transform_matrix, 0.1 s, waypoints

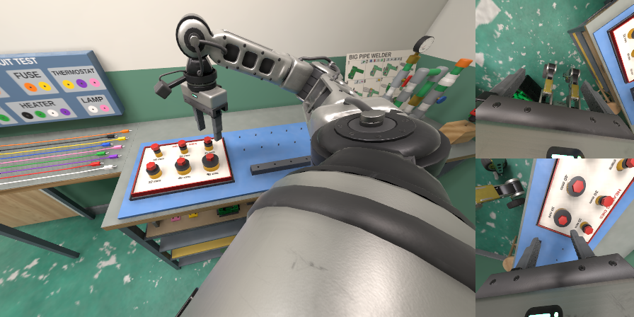R 367 -308 955, 0 0 -100, 99 -11 0, 60. L 360 136 1058, 0 0 -100, 0 -100 0, 110. Base. Head -53 46. Camera 88 -65 1216, 42 -56 -72, -80 -60 0
right matrix: 0.108 0.994 0.000 0.367 0.994 -0.108 0.000 -0.308 0.000 0.000 -1.000 0.955; gripper: 0.060
left matrix: 1.000 0.001 0.001 0.360 0.001 -1.000 0.000 0.136 0.001 0.000 -1.000 1.058; gripper: 0.110
base: 0.000 0.000 0.000
head: -0.931 0.800

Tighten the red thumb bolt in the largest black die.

right matrix: 0.106 0.994 -0.002 0.367 0.994 -0.106 0.000 -0.308 0.000 -0.002 -1.000 0.957
left matrix: 1.000 0.001 0.000 0.361 0.001 -1.000 0.000 0.136 0.000 0.000 -1.000 1.057
base: 0.000 0.000 0.001
head: -0.929 0.800
